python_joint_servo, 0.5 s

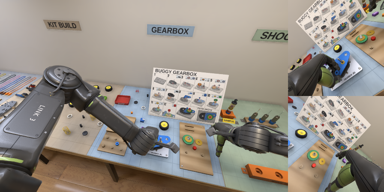R joints 95 59 -117 123 40 -59 82, 458 -232 112, -1 -1 -100, 100 0 -1, 96, tips 15 -13 123, 24 105 124, 6 106 125, -10 40 66, -21 39 59. L joints 94 20 -125 120 -144 70 -63, 410 39 65, -1 -2 -100, -100 6 1, 14, tips 15 -33 124, 24 -60 125, 6 -63 125, -10 -41 66, -21 -39 59. Torso joints 449. Base. Camera 106 16 627, 74 16 -65, 21 -98 0
right.servo_j([1.660, 1.036, -2.042, 2.141, 0.702, -1.032, 1.438])
right.gripper.move(0.096)
right.move_thumb(0.015, -0.013, 0.123)
right.move_index(0.024, 0.105, 0.124)
right.move_middle(0.006, 0.106, 0.125)
right.move_ring(-0.010, 0.040, 0.066)
right.move_little(-0.021, 0.039, 0.059)
left.servo_j([1.639, 0.344, -2.186, 2.095, -2.516, 1.227, -1.093])
left.gripper.move(0.014)
left.move_thumb(0.015, -0.033, 0.124)
left.move_index(0.024, -0.060, 0.125)
left.move_middle(0.006, -0.063, 0.125)
left.move_ring(-0.010, -0.041, 0.066)
left.move_little(-0.021, -0.039, 0.059)
torso.move(0.449)
base.move(0.000, 0.000, 0.000)

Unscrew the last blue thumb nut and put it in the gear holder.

right.servo_j([1.660, 1.034, -2.042, 2.141, 0.702, -1.034, 1.439])
right.move_thumb(0.015, -0.012, 0.123)
left.servo_j([1.435, 0.117, -1.912, 1.730, -2.034, 1.820, -0.423])
left.gripper.move(0.000)
left.move_thumb(0.016, -0.047, 0.119)
left.move_index(0.022, -0.053, 0.123)
left.move_middle(0.006, -0.054, 0.122)
left.move_ring(-0.010, -0.041, 0.061)
left.move_little(-0.020, -0.040, 0.055)
